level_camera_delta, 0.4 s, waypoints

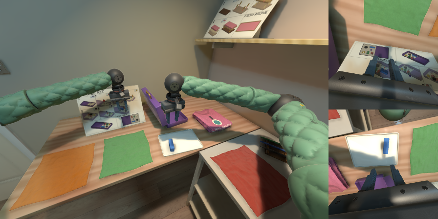R 45 374 474, 0 100 1, -91 0 -41, 40. L -271 387 611, 0 100 0, -95 0 -32, 32. Base. Camera 539, 0 54 84, 100 0 0

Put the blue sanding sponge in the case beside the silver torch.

R497558452499531501500 L500501501500500500500 B500500500
